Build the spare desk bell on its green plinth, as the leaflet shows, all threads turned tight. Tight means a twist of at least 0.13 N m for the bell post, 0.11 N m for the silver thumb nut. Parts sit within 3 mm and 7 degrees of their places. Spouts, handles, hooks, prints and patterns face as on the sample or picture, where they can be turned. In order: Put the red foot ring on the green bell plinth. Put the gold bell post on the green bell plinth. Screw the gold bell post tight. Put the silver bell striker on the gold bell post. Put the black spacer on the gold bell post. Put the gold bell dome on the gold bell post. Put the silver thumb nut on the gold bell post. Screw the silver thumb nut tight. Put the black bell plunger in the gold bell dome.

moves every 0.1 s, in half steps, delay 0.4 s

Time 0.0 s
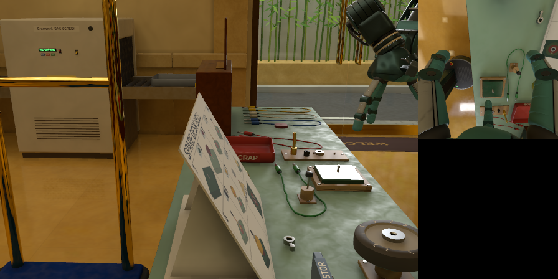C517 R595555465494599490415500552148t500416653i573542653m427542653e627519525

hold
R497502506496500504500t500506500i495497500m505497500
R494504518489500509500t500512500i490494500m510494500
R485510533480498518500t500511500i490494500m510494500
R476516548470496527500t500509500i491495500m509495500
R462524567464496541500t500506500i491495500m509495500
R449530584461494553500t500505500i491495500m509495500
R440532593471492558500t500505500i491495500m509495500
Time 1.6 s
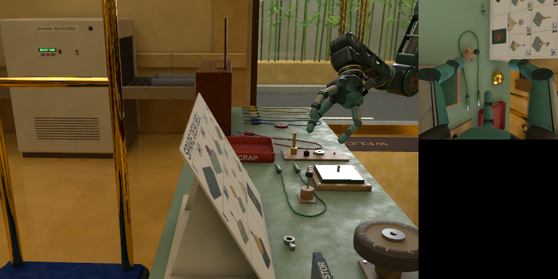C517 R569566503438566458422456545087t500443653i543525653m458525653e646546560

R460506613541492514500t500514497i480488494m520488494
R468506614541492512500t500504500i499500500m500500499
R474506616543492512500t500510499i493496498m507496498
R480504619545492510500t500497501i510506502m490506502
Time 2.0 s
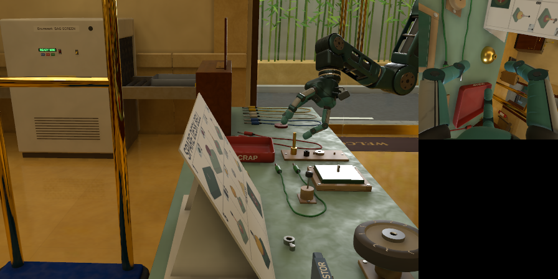C517 R556570529430566473429434525069t500455653i536521653m464521653e643546565

R486504619546490506500m493504502
R492504618546490502500
R498506618546488500500
R504508619549486494500
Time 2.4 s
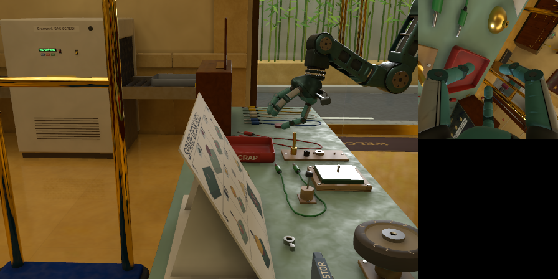C517 R550571555425565489434425497052t500463652i529516651m471517651e641546569

R510508619549486490500
R516510618547484486500
R522514614546480482500
R526518615544478476500
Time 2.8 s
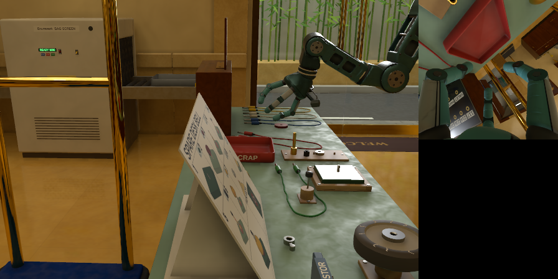C517 R549572578425567502436429470066t500459652i536521652m464521653e641546572

R530520613543476470500
R534522611539470465500
R539524610536466459500
R541528610528462454500
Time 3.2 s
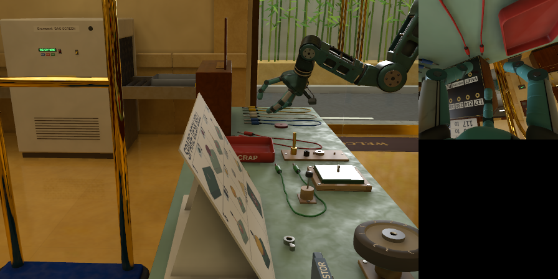C517 R553575604432572516436453440066t500459652i536521652m464521653e642546576

R541532608518458449500
R536542599509454445500
R527552587497450444500
R516554568486456449500
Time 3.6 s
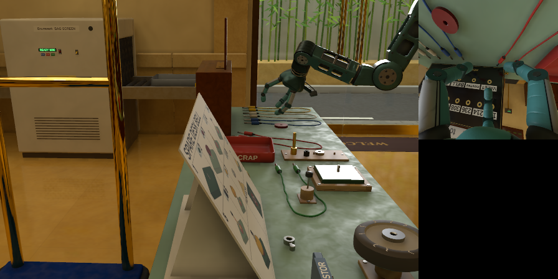C517 R561580629450583523445490417066t500459652i536521652m464521653e642546582

R506548547484468458500
R500536526484478471500
R499522514487488483500
R502512504493494491500
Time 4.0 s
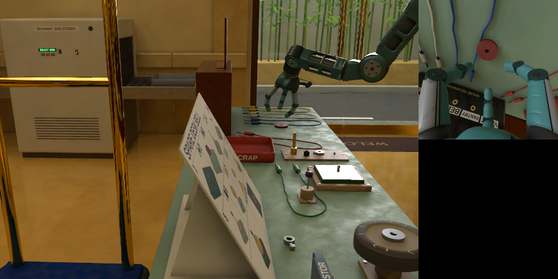C517 R570591649481597512477508403066t500459652i536521652m464521653e636541592

R502504500
hold
hold
hold
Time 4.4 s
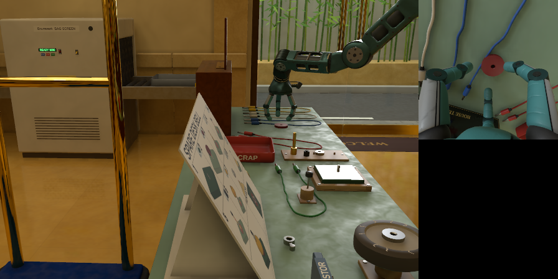C517 R570598654500600500492500400066t500459652i536521652m464521653e626531602

R505508494
R511516491502500500500
R513524491
R506526495
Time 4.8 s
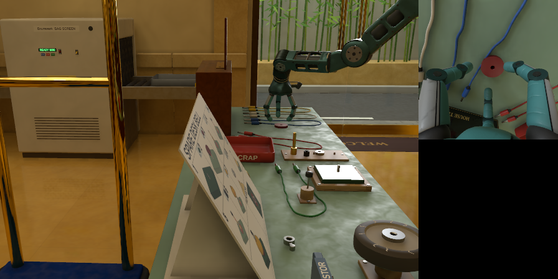C517 R571598654500600500492500400066t500459652i536521652m464521653e625530603

R504524498
R500518500
R500510500
hold
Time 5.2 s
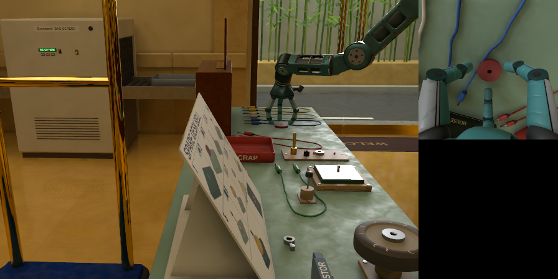C517 R573602653500600501492501400066t500459652i536521652m464521653e627532601

Ri499500500
hold
Rt500502500i498499500m502499500
Rt500505500i496498500m504498500
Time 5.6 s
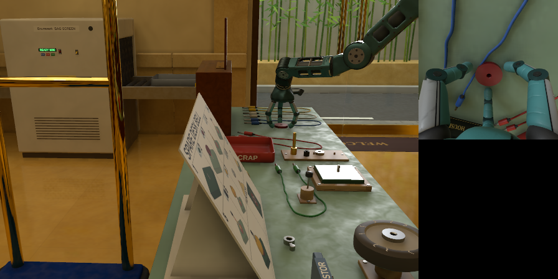C517 R573604653500600500493500400066t500459652i536521652m465520652e626532602

hold
Rt500505500i496498500m504498500
Rt500505500i496498500m504498500
Rt500505500i496498500m504498500
Rt500505500i496498500m504498500
Rt500505500i496498500m504498500
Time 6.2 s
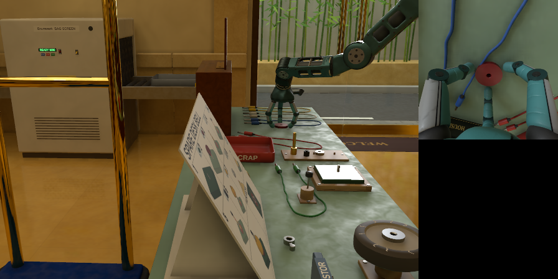C517 R573604653500600500492500400061t500463652i535520652m466519652e626532602

Rt500505500m504498500
Rt500501500i499500500m501500500
Rt500503499i495497499m505497499
Rt500507497i490495497m509495497
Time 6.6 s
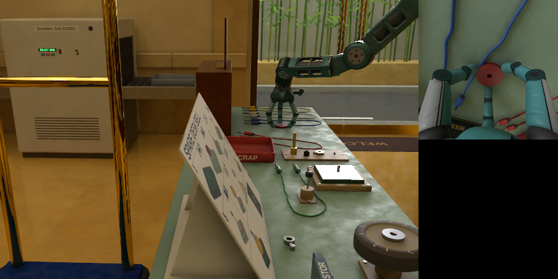C517 R573604653500600500492500400052t500469652i532518652m470518652e626532602

Rt500509497i488493496m512493496
hold
Ri489494497
hold
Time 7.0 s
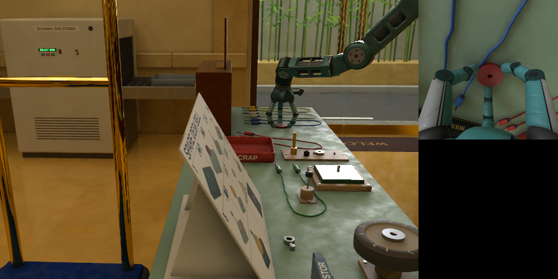C517 R573604653500600500492500400050t500470653i531518652m471517652e626532602

hold
R502490500500500500500
R502472498502500502500
R501448490507496509500
R502430476515490517500
R506428454520484524500
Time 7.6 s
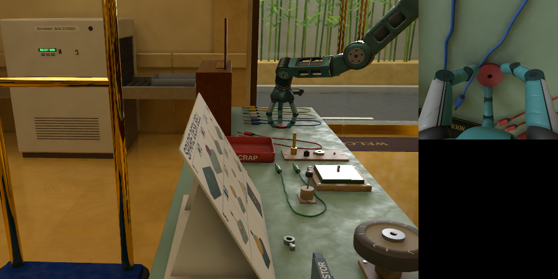C517 R573604653500600500492500400048t500471652i530518652m472516652e627532601

R508434432522482528500
R510448413523478532500
R509464392525474536500
R511478378525470538500
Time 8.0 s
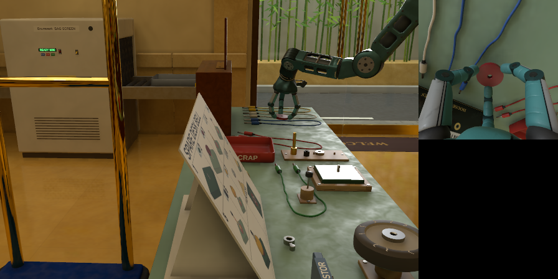C517 R573593650490599508497508400048t500471652i530518652m472516652e633538596

R511490374521466536500
R511496374517464532500
R509500374512464525500
R507500374509462517500
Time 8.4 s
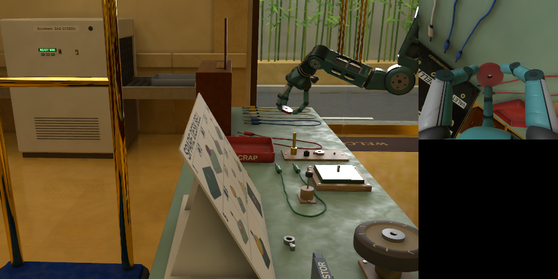C517 R574582627460589522512529405048t500471652i530518652m472516652e660551577

R507500376503462508500
R505500376500462498500
R505500376499460490500
R505498376498460480500
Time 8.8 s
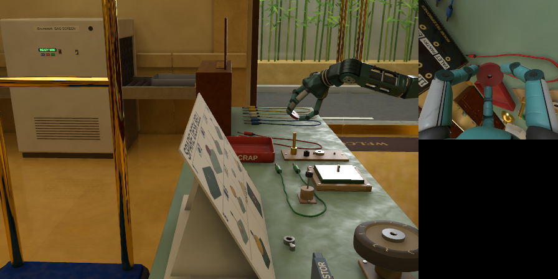C517 R576581603441578519527541413048t500471652i530518652m472516652e677552572

R503496374499462470500
R501496374501464464500
R501498374504466458500
R501502372506468452500
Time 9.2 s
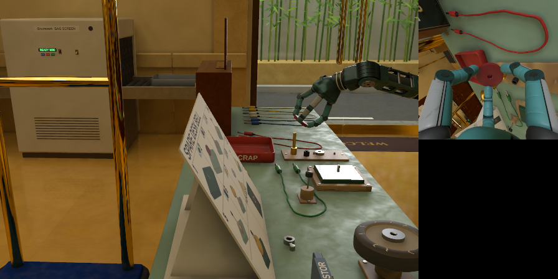C517 R577581576440580503551541424048t500471652i530518652m472516652e685551575

R501506374510472451500
R501518392512476455500
R501534418511482465500
R501540448508488475500
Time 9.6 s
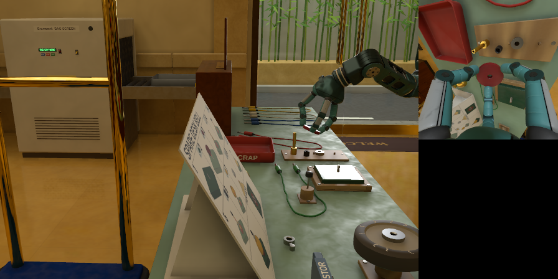C517 R578580549465593493577525441048t500471652i530518652m472516652e671552572

R500534474505492484500t500508497m511495497
R501520490503496492500
R500508498500498498500
hold
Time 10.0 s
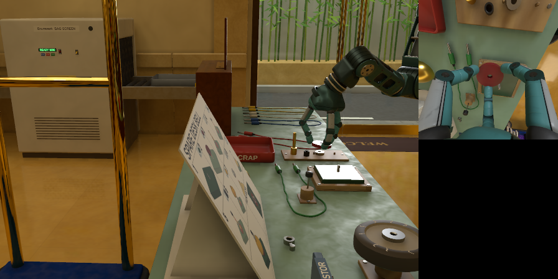C517 R580586528495600499589504455048t500471652i530518652m472516652e652548558

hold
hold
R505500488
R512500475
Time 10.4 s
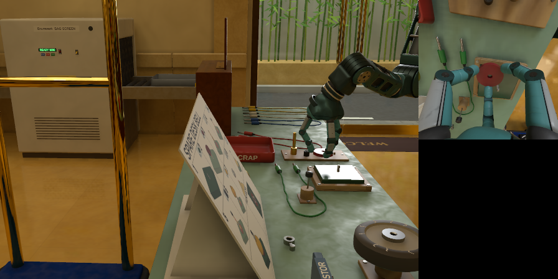C517 R580590526500600500591500458048t500471652i530518652m472516652e648546555

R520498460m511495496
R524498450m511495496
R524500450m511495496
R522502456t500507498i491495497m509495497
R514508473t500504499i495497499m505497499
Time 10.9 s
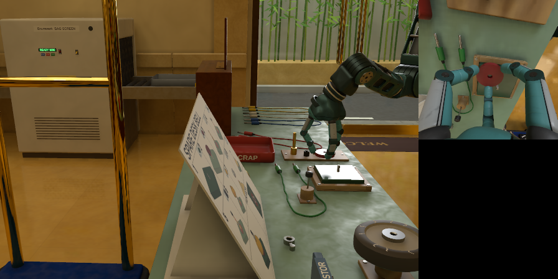C517 R581590524500600500591500458048t500471652i530518652m472516652e649546554

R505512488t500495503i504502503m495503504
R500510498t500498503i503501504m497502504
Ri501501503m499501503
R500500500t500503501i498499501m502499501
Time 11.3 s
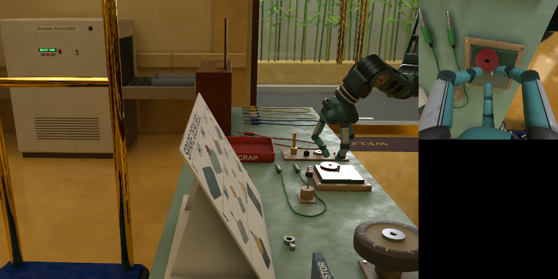C517 R586590513500600501591501458027t500479649i520512649m481511649e649545550

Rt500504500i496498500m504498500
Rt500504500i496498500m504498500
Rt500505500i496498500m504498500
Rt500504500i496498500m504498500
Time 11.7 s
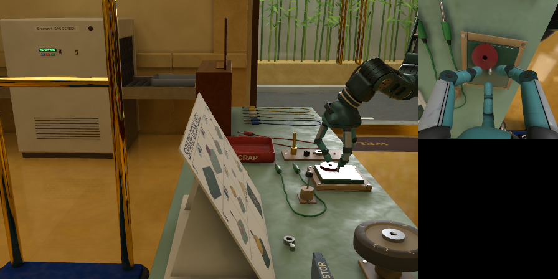C517 R587592512500600500591500458031t500478652i522513652m479512652e649545549

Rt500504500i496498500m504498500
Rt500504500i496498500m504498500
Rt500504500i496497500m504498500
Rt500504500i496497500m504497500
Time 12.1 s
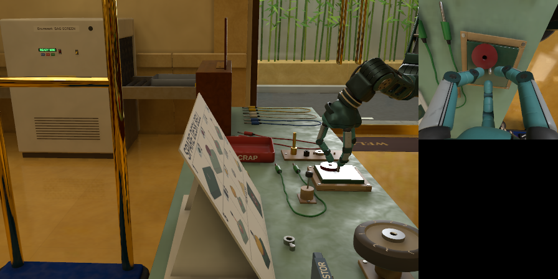C517 R587592512500600500591500458020t500484652i517510652m484509652e649545549

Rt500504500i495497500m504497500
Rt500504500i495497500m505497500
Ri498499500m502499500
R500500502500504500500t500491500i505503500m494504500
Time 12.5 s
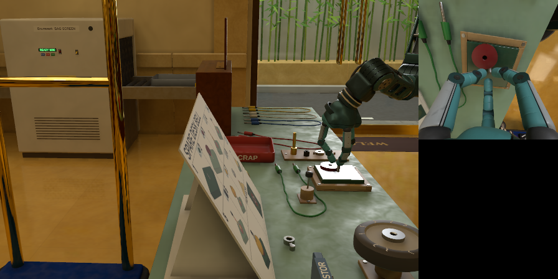C517 R587592512500600500591500458011t500488652i513508653m488507653e649545549

R498500504500508500500t500486500i511506500m489507500
R497498506500510500500t500482500i515508500m485509500
R497498508500512500500t500482500i516509500m484509500
R497500508500512500500t500482500i516509500m484510500
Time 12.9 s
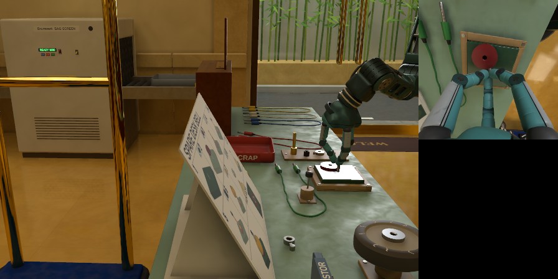C517 R587592512500600500591500458002t500492653i509505653m492505653e649545549

R497500508500512500500t500486500i513507500m487508500
R497500508500514500500
R497500508500514500500t500497500
R497498508500512500500
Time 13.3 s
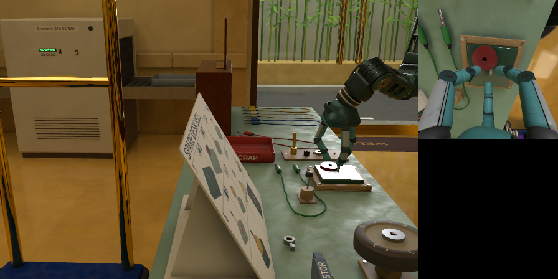C517 R586591513500600500587500451042t500470653i525514653m475514653e649545549

R497498508500512500500
R497498508500512500500
R497500506500512500500
R497500506500512500500
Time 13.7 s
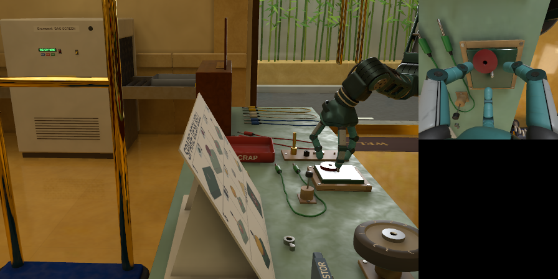C517 R586592515500600500582500443064t500459653i535520653m465520653e648544549

R497498508500514500500
R497498508500514500500
R497500508500512500500
R499500508500512498500
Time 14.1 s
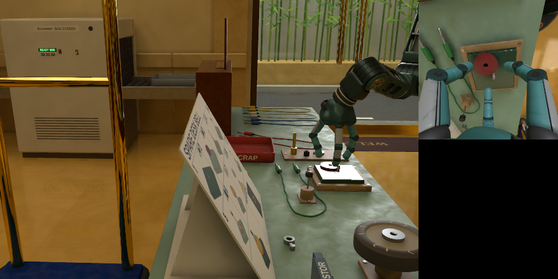C517 R585591516500600500577500436065t500459653i535520653m465520653e647544549

R499498508500512500500
R497498506500512500500
R497500506500512500500
R498500504
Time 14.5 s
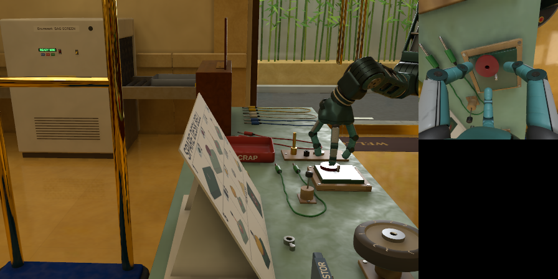C517 R584591518500600500570500429065t500459653i535520653m465520653e646544548

R500500502500502500500
hold
R500500500
hold
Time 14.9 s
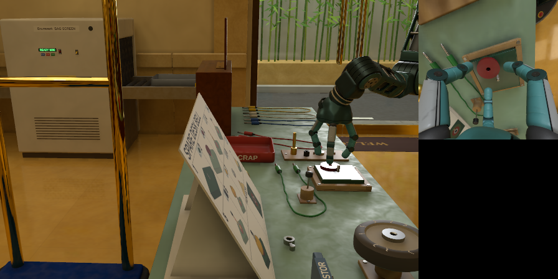C517 R584591519500600500563500422065t500459653i535520653m465520653e645543548

R500506500
R500516500
R500524500
R500526500
R500524500500502500500
R500518500
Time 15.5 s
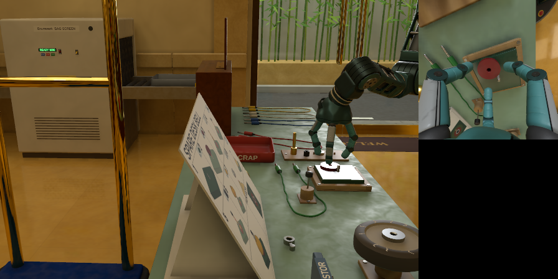C517 R584592519500600500563500422065t500459653i535520653m465520653e645543548

R500510500500500500500
hold
hold
Rt500504500i497498500m503498500
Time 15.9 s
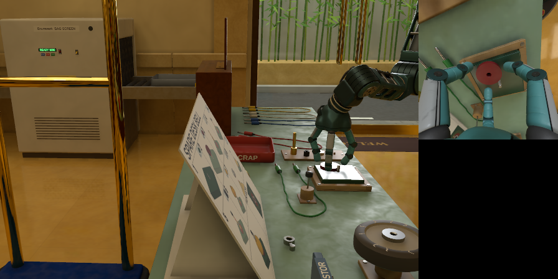C517 R584597519500600500562500422065t500459653i535520653m465520653e645543548

Rt500505500i496497500m505497500
Rt500505500
Rt500505500i496497500m505497500
Rt500505500i496497500m505497500
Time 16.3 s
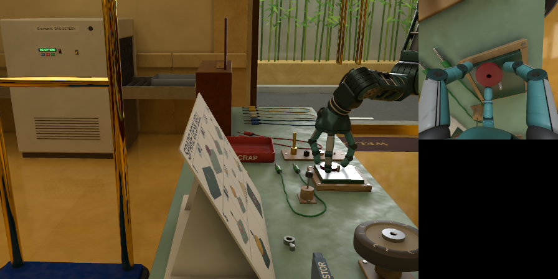C517 R584598519500600500562500422065t500459653i535520652m465520653e645543548

Rt500505500i496497500
Rt500505500i496497500m505497500
Rt500501500i499500500m501499500
Rt500504498i495497498m505497498
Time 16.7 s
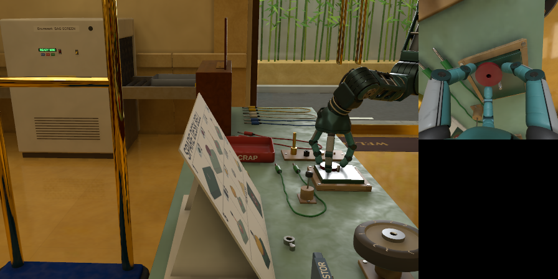C517 R584598519500600500562500422054t500466653i532518652m469518653e645543548

Rt500507497i491495497m510494496
Rt500510497i488493496m512493496
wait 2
R500500502
R500490502
R500476502
R498464504
R495460508
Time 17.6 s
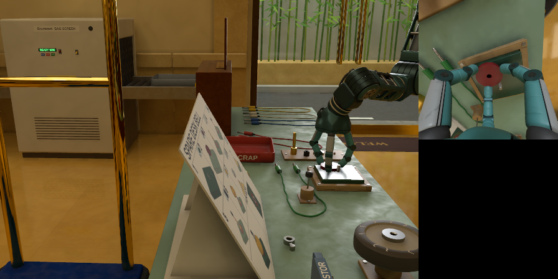C517 R584598519500600500562500422048t500470652i529517652m472516652e645543548

R493472515
R490486519
R495494514
hold
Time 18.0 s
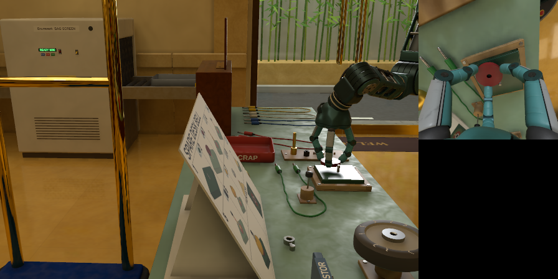C517 R584593520500600500562500422048t500470652i529517652m472516652e645543548

hold
hold
R505502490
R510502481
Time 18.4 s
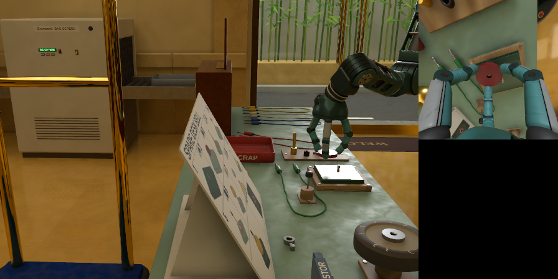C517 R582589523500600500562500422048t500470652i529517652m472516652e644543549

R515502467
R518502457
R518504459
R515506467
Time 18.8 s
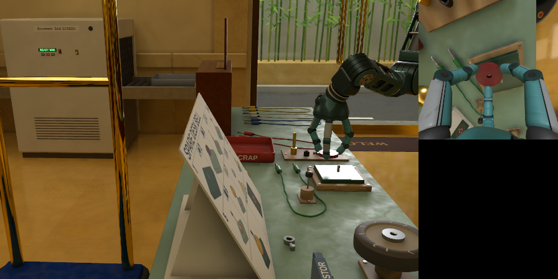C517 R583589521500600500562500422048t500470652i529517652m472516652e644543548

R508510481
R503512492
hold
hold
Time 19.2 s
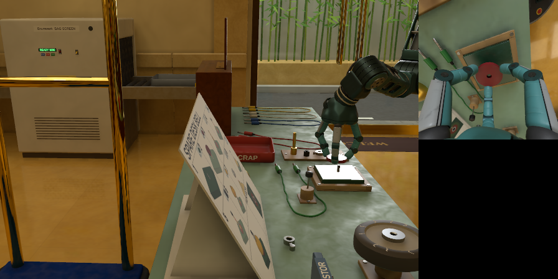C517 R587590513500600500562500422048t500470652i529517652m472516652e645542544

R500500500
hold
hold
R500502502
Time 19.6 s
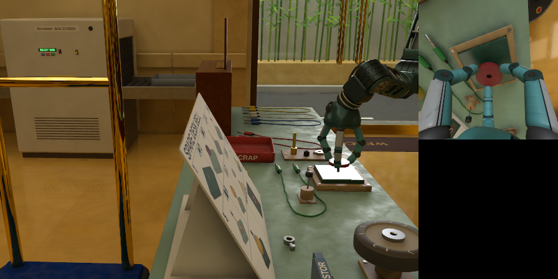C517 R587592512500600500562500422048t500470652i529517652m472516652e645542544

R500506502
R500508502
R500510500
R500510500
R500510500
R500510500
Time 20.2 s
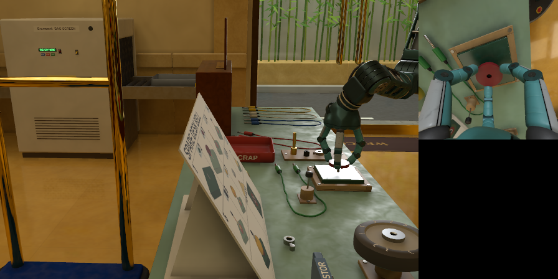C517 R587593512500600500562500422048t500470652i529517652m472516652e645542544

R500510500
R500510500
R500510500
R500510500
